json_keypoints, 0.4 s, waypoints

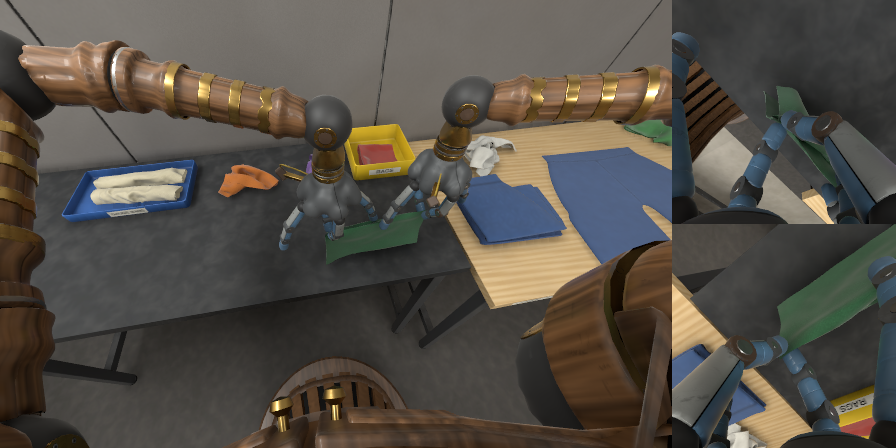R 478 -309 131, -3 0 -100, 98 20 -3, 0, tips 0 -8 179, 116 0 177, 1 10 179, -115 0 177. L 462 -62 131, -3 0 -100, 98 20 -3, 0, tips 0 9 180, 116 0 177, 0 -10 180, -115 0 177. Base. Head -10 54. Camera 108 -15 651, 58 -10 -81, -17 -99 0
{"right": {"points": [482.2, -308.2, 251.2, 468.5, -310.7, 131.6, 488.1, -306.7, 130.9], "thumb": [0.0, -7.9, 178.9], "index": [115.6, -0.2, 177.4], "middle": [1.4, 10.1, 179.1], "ring": [-115.3, -0.1, 176.6]}, "left": {"points": [465.5, -62.4, 250.6, 471.9, -60.4, 130.4, 452.3, -64.4, 130.9], "thumb": [0.0, 9.4, 179.9], "index": [115.7, -0.1, 176.7], "middle": [-0.2, -9.8, 179.6], "ring": [-115.4, 0.1, 177.3]}, "base": [0.0, 0.0, 0.000], "head": [-0.172, 0.942]}

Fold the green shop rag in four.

{"right": {"points": [511.7, -305.8, 227.3, 491.4, -308.9, 108.7, 510.9, -304.9, 106.9], "thumb": [0.0, 5.0, 170.9], "index": [116.2, -0.2, 177.0], "middle": [0.1, -8.0, 167.6], "ring": [-115.4, -0.1, 176.5]}, "left": {"points": [495.2, -60.0, 226.7, 494.9, -58.6, 106.3, 475.4, -62.6, 108.0], "thumb": [0.0, -5.6, 171.2], "index": [115.3, -0.1, 176.9], "middle": [-0.4, 10.5, 167.0], "ring": [-115.8, 0.1, 176.9]}, "base": [0.0, -0.1, 0.000]}
